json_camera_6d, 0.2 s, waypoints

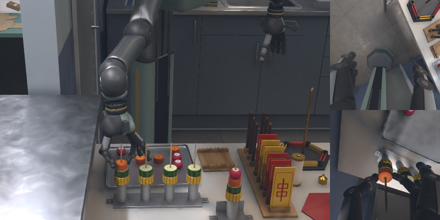R -126 145 1432, 5 95 29, 84 -20 51, 28, tips 0 -23 145, 23 77 145, 0 23 146, -23 78 145. L 402 -212 1918, -2 91 41, -57 32 -75, 126, tips 0 76 145, 23 -74 147, 0 -74 147, -23 -74 147. Base. Camera 855, 2 -91 -41
{"right": {"position": [-0.126, 0.145, 1.432], "rotation": [-0.546, -0.218, 0.809, 0.836, -0.205, 0.509], "gripper": 0.028, "thumb": [0.000, -0.023, 0.145], "index": [0.023, 0.077, 0.145], "middle": [0.000, 0.023, 0.146], "ring": [-0.023, 0.078, 0.145]}, "left": {"position": [0.402, -0.212, 1.918], "rotation": [0.819, 0.251, -0.516, -0.573, 0.321, -0.754], "gripper": 0.126, "thumb": [0.000, 0.076, 0.145], "index": [0.023, -0.074, 0.147], "middle": [0.000, -0.074, 0.147], "ring": [-0.023, -0.074, 0.147]}, "base": [0.000, 0.000, 0.000]}

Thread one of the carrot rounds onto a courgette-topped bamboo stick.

{"right": {"position": [-0.126, 0.146, 1.433], "rotation": [-0.547, -0.217, 0.809, 0.836, -0.204, 0.510], "gripper": 0.013, "thumb": [0.000, -0.014, 0.143], "index": [0.023, 0.077, 0.145], "middle": [0.000, 0.010, 0.143], "ring": [-0.023, 0.078, 0.145]}, "left": {"position": [0.402, -0.212, 1.918], "rotation": [0.819, 0.250, -0.516, -0.573, 0.320, -0.754], "gripper": 0.126, "thumb": [0.000, 0.076, 0.145], "index": [0.023, -0.074, 0.147], "middle": [0.000, -0.074, 0.147], "ring": [-0.023, -0.074, 0.147]}, "base": [0.000, 0.000, 0.000]}
